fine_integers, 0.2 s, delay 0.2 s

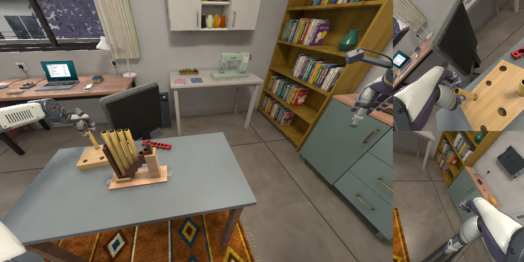R 625 -369 1120, 0 0 -100, 87 -50 0, 96, tips 15 -12 123, 21 106 124, 4 106 125, -13 107 122, -28 104 102. L 557 684 904, 0 0 -100, -97 -26 0, 19, tips 15 -30 124, 24 -64 125, 6 -64 125, -10 -40 66, -21 -39 60. Base. Camera 134 21 1360, 77 19 -62, 24 -97 0
62550,-36904,112033,27177,15739,-6,9600,1494,-1202,12307,2111,10563,12425,395,10632,12533,-1255,10667,12163,-2813,10436,10223,55685,68367,90359,24903,-19111,-34,1930,1500,-2981,12428,2398,-6392,12507,614,-6430,12495,-972,-4019,6604,-2101,-3916,5968,0,0,0

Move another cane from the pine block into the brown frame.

62524,-36931,112039,27178,15741,1,9600,1492,-1200,12307,2112,10562,12425,393,10631,12533,-1256,10666,12164,-2814,10435,10224,55684,68361,89931,24909,-19126,-26,777,1505,-3500,12429,2400,-5749,12512,613,-5745,12503,-982,-4059,6545,-2071,-3921,5972,0,3,1
